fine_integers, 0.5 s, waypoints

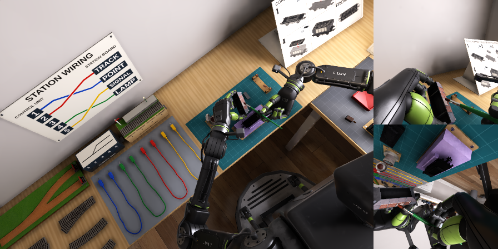R 381 -50 918, -10 89 44, -38 38 -85, 2, tips 15 38 125, 24 55 125, 6 55 126, -10 43 56, -22 42 51. L 470 -13 891, 12 -77 -63, -92 16 -36, 58, tips 15 4 125, 15 -93 127, 7 -45 63, -10 -43 56, -22 -42 51. Base. Camera 151 237 1825, 36 -4 -93, -51 -84 -16
38089,-5022,91838,-11128,1300,3999,197,1474,3839,12468,2364,5528,12491,641,5544,12601,-1005,4312,5555,-2191,4189,5110,47006,-1298,89133,14705,-20642,10736,5770,1515,381,12452,1527,-9309,12654,660,-4468,6284,-1018,-4265,5585,-2213,-4168,5065,0,0,0

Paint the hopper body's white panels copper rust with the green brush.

37877,-4946,91747,-11142,1305,4003,0,1621,4891,12144,2199,5053,12382,594,4972,12348,-1019,4341,5537,-2152,4187,5108,47001,-1308,89173,14703,-20647,10742,4295,1532,-632,12534,1547,-8386,12806,660,-4470,6276,-1065,-4215,5643,-2163,-4174,5094,5,-4,-3
